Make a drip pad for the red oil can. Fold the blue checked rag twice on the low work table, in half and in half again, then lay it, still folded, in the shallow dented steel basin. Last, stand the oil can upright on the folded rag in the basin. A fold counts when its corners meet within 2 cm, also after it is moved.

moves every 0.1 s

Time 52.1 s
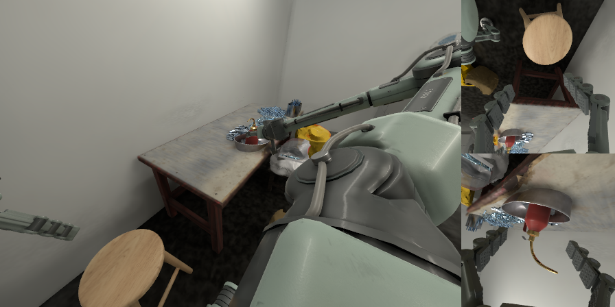C532 R535581425491550586401500489105e596505326 L413567293505594534401500514090e384506192

R500500500
hold
hold
hold
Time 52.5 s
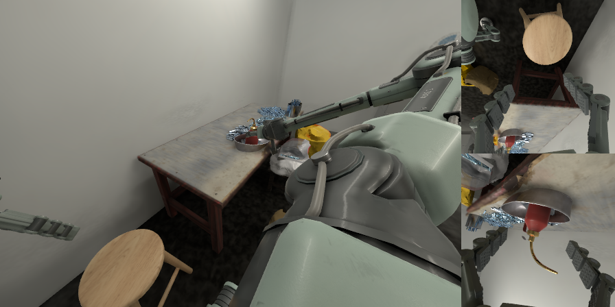C532 R535581425491550586401500489105e596505326 L413567293505594534401500514090e384506192

hold
hold
hold
hold
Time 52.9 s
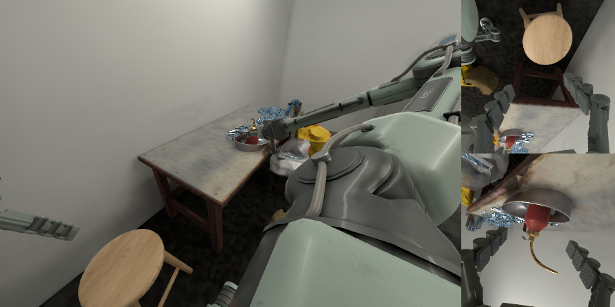C532 R535581425491550586401500489105e596505326 L413567293505594534401500514090e384506192

done
